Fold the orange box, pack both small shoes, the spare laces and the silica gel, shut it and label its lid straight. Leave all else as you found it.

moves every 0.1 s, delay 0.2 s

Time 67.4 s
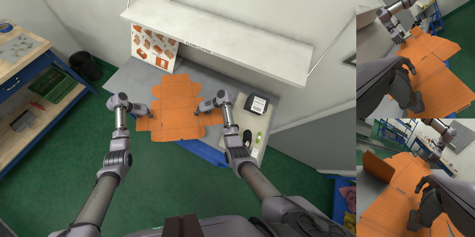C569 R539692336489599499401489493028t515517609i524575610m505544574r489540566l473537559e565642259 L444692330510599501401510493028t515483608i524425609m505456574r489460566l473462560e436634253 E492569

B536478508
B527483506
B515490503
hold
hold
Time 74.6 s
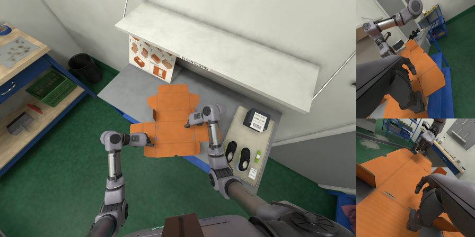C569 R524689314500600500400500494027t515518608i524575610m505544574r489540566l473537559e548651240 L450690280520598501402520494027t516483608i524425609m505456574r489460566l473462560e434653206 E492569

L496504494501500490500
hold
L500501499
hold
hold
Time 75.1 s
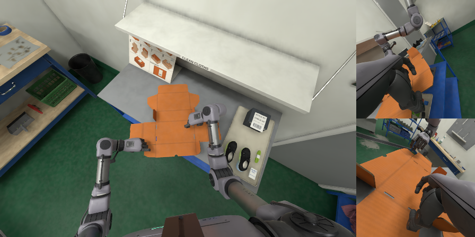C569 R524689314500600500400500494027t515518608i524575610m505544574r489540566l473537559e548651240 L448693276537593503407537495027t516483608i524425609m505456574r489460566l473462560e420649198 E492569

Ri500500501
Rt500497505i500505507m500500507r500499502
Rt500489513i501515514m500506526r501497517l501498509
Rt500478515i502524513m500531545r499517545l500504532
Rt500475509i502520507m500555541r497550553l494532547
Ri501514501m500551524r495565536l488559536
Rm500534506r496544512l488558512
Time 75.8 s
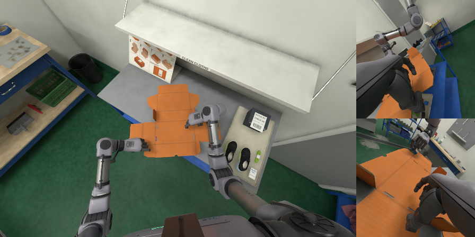C569 R524689314500600500400500494049t515507621i525592624m505550602r489538586l474535572e548651240 L448693276537593502407537495027t516483608i524425609m505456574r489460566l473462560e420649198 E492569

Rt500496499m500515500r498520499
Rr499510498l497513495
Rl499505497
hold
hold
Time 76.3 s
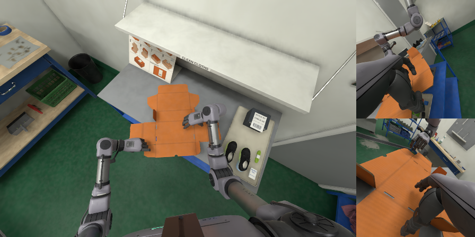C569 R524689314500600500400500494096t515488623i526606624m505605625r484602622l461599605e548651240 L448693276537593502407537495027t516483608i524425609m505456574r489460566l473462560e420649198 E492569

hold
R500510499 L499508499500500495500
R499519499 L499515498500500491500
R499518499 L501517498500500492500
R500512500 L505515500
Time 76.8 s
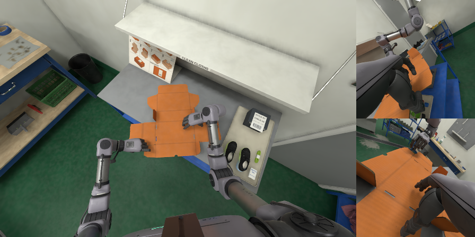C569 R524692314500600500400500494096t515488623i526606624m505606625r484606621l461599605e548651239 L448695275542591502409542495027t516483608i524425609m505456574r489460566l473462560e419649198 E492569

R501511500 L513509502501500499500
R500513500 L518502502
R500513500m500500502 L515494501500499501500
Rm500500503 L508488500499499502500
Rt498501501 L504482499499500503500
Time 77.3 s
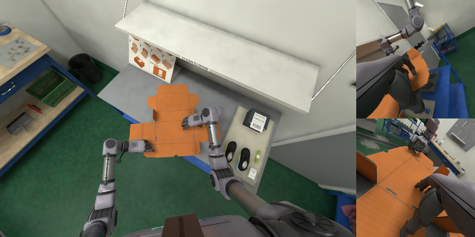C569 R523695314498600501400498493096t516487622i526606624m505607623r484606621l461599605e549651239 L454700276547588503412547495027t516483608i524425609m505456574r489460566l473462560e424651200 E492569

L504479500500500504500
Rt498502500m500500503 L508477500500500505500
Rt498502500m500500503 L511478500500500504500
L516479501500500503500
Rt497502501m500500503 L519482501
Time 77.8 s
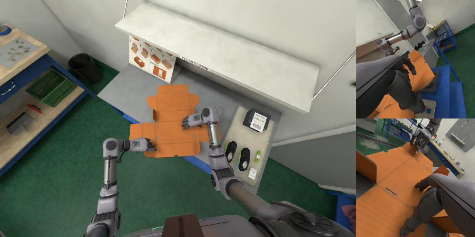C569 R523695314497600501400497492096t516487623i526606624m505606624r484606621l461599605e550651239 L458690276540592503409540494028t516483608i524425609m505456574r489460566l473462560e427652197 E492569

L523486501
Rm500500503 L524490501500501497500
L524495501500501494500t500499500
L523499501500500492500
Rt497502500 L521505501500500493500
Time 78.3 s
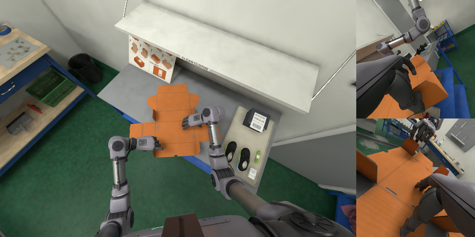C569 R524695314497600501400497493096t516488623i526606624m505607625r484606621l461599605e550651239 L470682277541591503409541495028t516483608i524425609m505456574r489460566l473462560e440654199 E492569

L519510501500500494500
L517514501500500493500
Rt496502500 L514516500501500492500
L509514500501500493500t499499500
Rm500499502 L505512500500499495500
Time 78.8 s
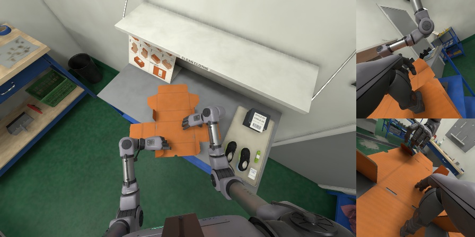C569 R524695314497600501400497493096t516488623i526606624m505607625r484606621l461599605e550651239 L482686277553585503416553495028t516483608i524425609m505456574r489460566l473462560e450654200 E492569

L502507500
L499502499500500500500t500499500
Rm500499502 L492491499500500504500
L484481499500500509500
Rt496503500m500498502 L475481498499500511500
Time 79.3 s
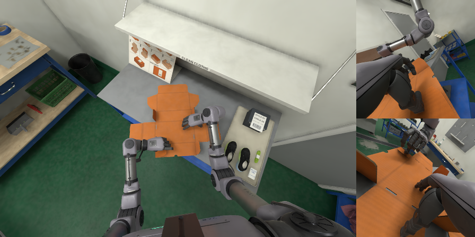C569 R524695314497600501400497493096t515487622i526606624m505607625r484606621l461599605e550651239 L484690277558582503418558495027t515482608i524425609m505456574r489460566l473462560e450654200 E492569

Rt497504500 L469484499499500510500t501501500
L464483504500500507500
Rt497505501 L461483508500501505500t500501500
Rt497505501 L454490512499501507500
Rm500496503 L447498516499500509500
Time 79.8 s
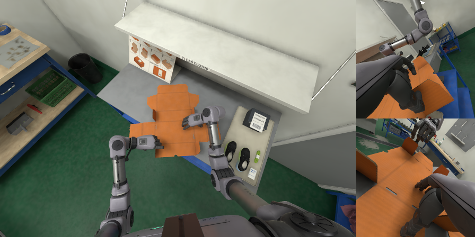C569 R524695314497600501400497493096t515488622i526606624m505608625r484606621l461600605e550651239 L468680278543590503410543494027t516482608i524425609m505456574r489460566l473462560e440654199 E492569

L445506520499500510500
L448511524500500511500
L451515529500500511500
L453518531500500508500
Rm500495503 L458520527502499500500
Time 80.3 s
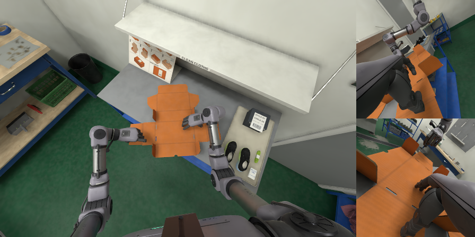C569 R524695314497600501400497493096t515488622i526606624m505608625r484606621l461600604e550651239 L440682289527596502404527494027t515483608i524425609m505456574r489460566l473462560e418648210 E492569

L464520520505498493500
L474516512506498490500
Rm500495502 L483511507505499491500
Rm500494502 L492506503503499495500
hold
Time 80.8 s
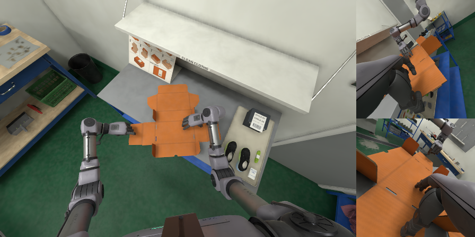C569 R524695314497600501400497493096t515488622i526606624m505608625r484606621l461600604e550651239 L421692301536593509407536494027t515483608i524425609m505456574r489460566l473462560e409641226 E492569

L499500499500500500500
L499500499
hold
Rm500494503
Rm500493503
L498500499
hold
L498500499
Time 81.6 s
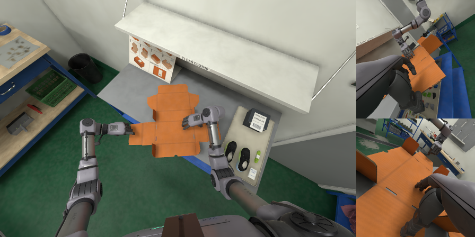C569 R524695314497600501400497493096t515488622i526606624m505607625r484606621l461600604e550651239 L421693301537592510407538494027t515483608i524425609m505456574r489460566l473462560e408641226 E492569

L498500499
hold
Rm500492503
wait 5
Rt498505501m500491504
hold
L498504500500500498500
L498512499501500494500
L499517499502499493500
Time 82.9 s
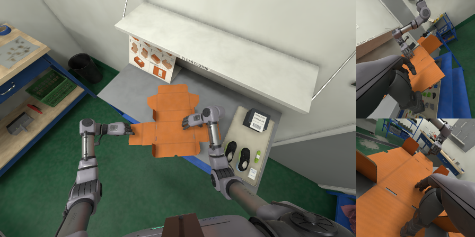C569 R524695314497600501400497493096t515488622i526606624m505607625r484606621l461601604e550651239 L420693301537592510408538494027t515483608i524425609m505456574r489460566l473462560e408640226 E492569

L501518500503499496500
L507513500503499498500
Rm500491503 L515506500502499498500
L515497500502499499500
L509487500502499500500
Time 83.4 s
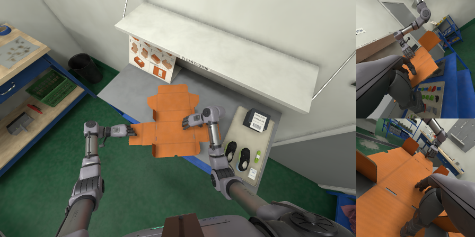C569 R524695314497600501400497492096t515487622i526606624m505607625r484606621l461601604e550651239 L423700301545588514411546495027t515483608i524425609m505456574r489460566l473462560e410640229 E492569

L504479500501499500500
L503474500
L506471500
Rm500491502 L509468500
L515466500
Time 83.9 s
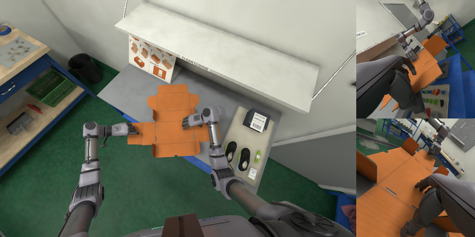C569 R524695314497600501400497492096t515487622i526606624m505607625r484606621l461601604e550651239 L428691302545588517412547494028t515483608i524425609m505456574r489460566l473462560e410642223 E492569

L522465501
L529467501
Rm500491503 L535469502
L540475502t501499500
L546480502
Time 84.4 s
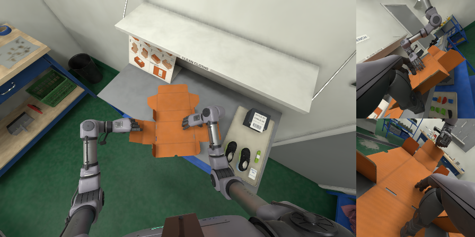C569 R523695314497600501400497492096t515487622i526606624m505606625r484606621l461601604e550651239 L440672302545588517412547494028t515483608i524425609m505456574r489460566l473462560e410644218 E492569

L543487502500500500500
Rm500491504 L534493502500500501500
L519492494500500503500
L505483480499501506500t500498500
L496487465500501509500
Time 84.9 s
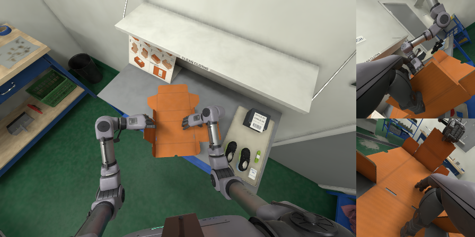C569 R523695314497600501400497492096t515487622i526606624m505606625r484606621l461601604e550651239 L461664304544588517411545494029t516484609i524425609m505456574r489460566l473462560e429650220 E492569

L497506453502501512500
Rt499505501 L502521444503501514500
L503527446504500514500
L502534455503501511500
L501541472501501507500
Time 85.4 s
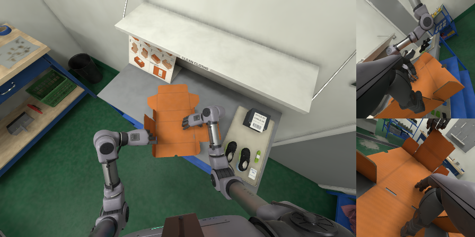C569 R523695314497600501400497492096t515488622i526606624m505606625r484606621l461601604e550651239 L461666281525595520403526496027t516482608i524425609m505456574r489460566l473462560e435653203 E492569

Rm500491503 L500540487500500504500t500501500
L500533495500500502500
L498521499
L498510499
hold
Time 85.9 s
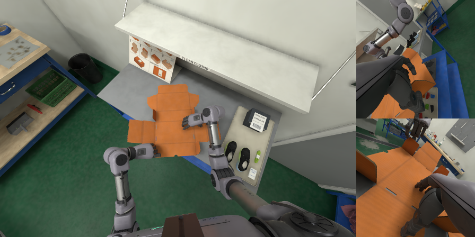C569 R523695314497600501400497492096t515488622i526606624m505607625r484606621l461601604e550651239 L462685270516596522401517497028t516483608i524425609m505456574r489460566l473462560e448653186 E492569

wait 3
Lm500500501
Rm500491502
hold
hold
Rt500505501 Lt500497500i500501500
Rm500492503 Lt500494500i500504500
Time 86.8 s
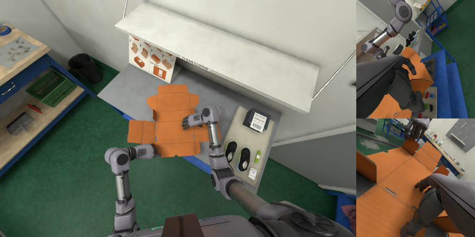C569 R523695314497600501400497492096t515488622i526606624m505606625r484606621l461601604e550651239 L462686270515596522401516497028t516483608i524425609m505456574r489460566l473462560e448653186 E492569

L500500500t500494500i500505500
Li500505500
Li500505500
L499501499t500499500i500505500
Rm500492504 Lt500499500i500505500
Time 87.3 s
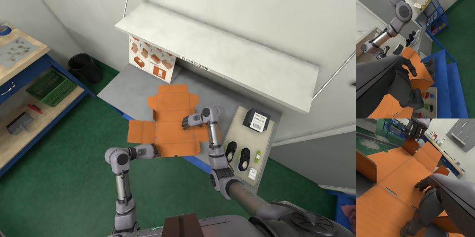C569 R523695314497600501400497492096t515488622i526606624m505607625r484606621l461601604e550651239 L462686270516596522401517497019t516477608i523430609m505457574r489460566l473462560e449653186 E492569

Lt500498500i500505500
Lt500497500i500505500
Lt500497500i500505500
Lt500496500i500505500
Li500505500
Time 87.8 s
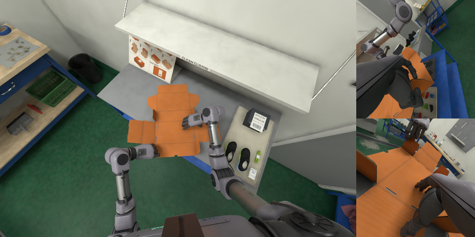C569 R523695314497600501400497492096t515488622i526606624m505607625r484606621l461601604e550651239 L462686270516596522401517497012t516474609i522438609m505457574r489460566l473462560e449653186 E492569

Lt500496500i500505500
Lt499496500i499505500
Lt499496500i499505500
Rm500491503 Lt500496500i500500499
Lt500495500i500499500
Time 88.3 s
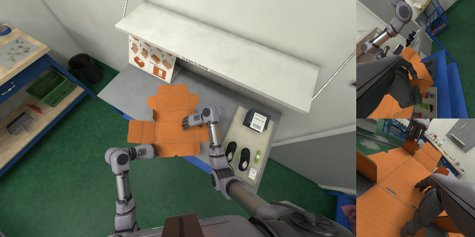C569 R523695314497600501400497492096t515488622i526606624m505607625r484606621l461601604e550651239 L462686270516596522401517497002t515468609i522446610m505457574r489460566l473462560e449653186 E492569

Lt500495500
Lt500495499
Lt500499499i500502499l500500499
Rm500491502 Lt501494496i499507496m500500498r500500498l500500498
Lt502487492i499513491m500500497r500500497l500500497
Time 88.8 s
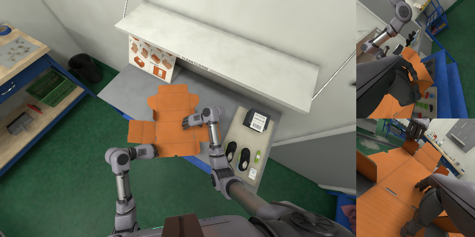C569 R523695314497600501400497492096t515488622i526606624m505606625r484606621l461601604e550651239 L462686270515596522401516497000t515463609i522445610m505456575r489460566l473462560e449653186 E492569

Lt503481488i499516488m500500497
Li499515489m500500497r500500497l500500497
Lt504480489i499516489m500500497r500500497
L500500499m500500497l500500498
Li499517488m500500497r500500497l500500498
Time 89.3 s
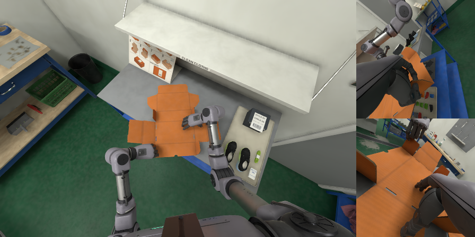C569 R523695314497600501400497492096t515488622i526606624m505606625r484606621l461601604e550651239 L462686270516596522401517497000t515462608i521448608m505456571r489460562l473462556e449653186 E492569

Rm500492503 L500500500t503481488m500500497l500499498
Rm500492504 L501500500
Lm500500497r500499498l500499498
hold
L500501500m500500497r500499498l500499498
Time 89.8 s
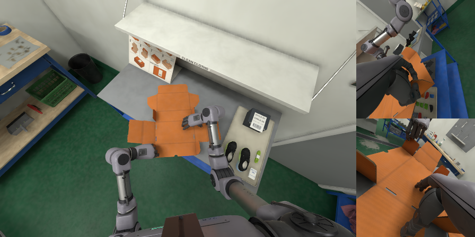C569 R523695314497600501400497492096t515488622i526606624m505606625r484606621l461601604e550651239 L463686270515596522401517496000t515462609i521448609m505456566r489460559l473462553e450653186 E492569

hold
hold
Rt500504501 Lm500499499r500499499l500499499
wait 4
L499499501
Rm500492502 L499496503
L499493506
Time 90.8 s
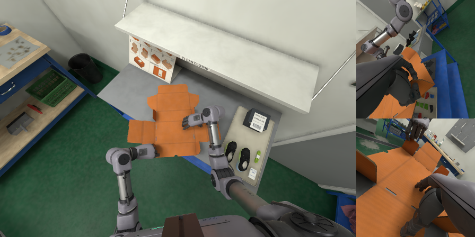C569 R523695314497600501400497492096t515488622i526606624m505606626r484606621l461601604e550651239 L463686270515596522401517496000t515462608i521448609m505455562r488458556l472460550e451653186 E492569

L499491509499501500500
L500490510
Rm500492503 L500490511499501500500
L500490514498501500500
L499489516
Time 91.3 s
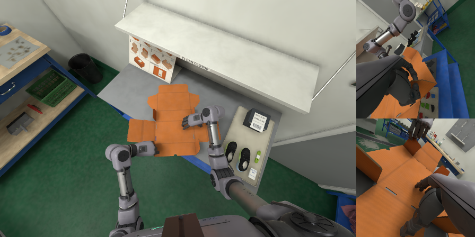C569 R523695314497600501400497493096t516488622i526606624m505606625r484606621l461601604e550651239 L463683274515597521401516496000t515462609i521448609m505455562r488458556l472460550e452654191 E492569

Rt497504501 L499491517499501499500
L499495517498501499500
R502514495 L499498519
Rt495504500 L500501520499501500500
Rm500491503 L499504519498501500500
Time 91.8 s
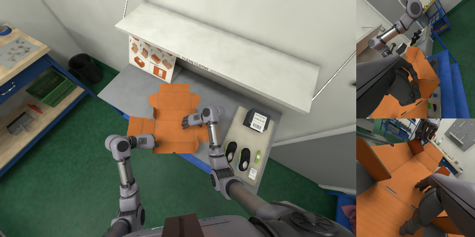C569 R523695315497600502400497495096t518489623i526606624m505607625r484606621l461601604e550651239 L463679283516597517401516496000t516462609i521449609m505455562r488458556l472460550e451654202 E492569

L499507519498501499500
Rt495504501 L498512519498501499500
Rt494503501 L498515516
Rt494504501m500490503 L498517513498500500500t504483491r500499500
L499518510
